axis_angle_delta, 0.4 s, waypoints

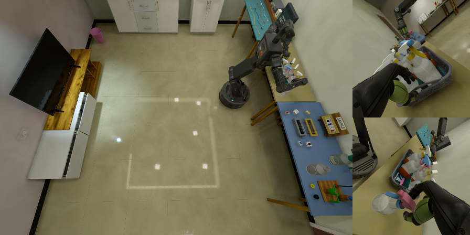R 412 -324 961, 33 -8 -94, 1 100 -8, 42, tips 14 19 125, 24 75 125, 6 75 125, -10 40 66, -22 39 60. L 422 148 882, 11 -31 -94, -14 94 -32, 27, tips 15 -26 124, 23 -68 125, 6 -68 125, -10 -40 66, -21 -39 60. Base. Camera -1014 -1508 2482, -1 38 -93, 100 7 2

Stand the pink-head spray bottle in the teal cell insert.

right position: 0.0 0.0 -0.6; rotation: -0.04 0.95 -0.32 0.6; gripper: 4.0; thumb: 0.1 0.3 0.0; index: 0.0 -0.2 0.0; middle: 0.0 -0.2 0.0; ring: 0.0 0.0 0.0; little: 0.0 0.0 -0.1
left position: 0.1 0.0 0.0; gripper: 2.6; thumb: 0.0 0.0 0.0; index: 0.0 0.0 0.0; middle: 0.0 0.1 0.0; ring: 0.1 0.0 0.0; little: 0.0 0.0 0.0
